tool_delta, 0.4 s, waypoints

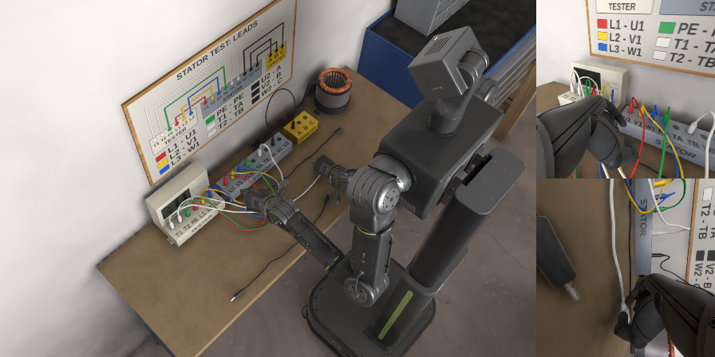R 206 1525 997, 26 73 63, -90 -5 43, 2, tips 14 28 90, 15 48 91, 6 36 57, -8 33 51, -17 33 46. L -32 1425 842, 5 70 72, 100 0 -7, 8, tips 15 -24 91, 15 -54 91, 6 -37 62, -8 -34 55, -18 -33 50. Base. Camera 2383, 0 85 53, 100 -1 0

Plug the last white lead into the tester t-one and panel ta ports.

R491503484499500500498t502512495i502489495m500500497r500500498l500500498 L500500500501500500499t501500500i501500500m500500500l500500500 B500499500
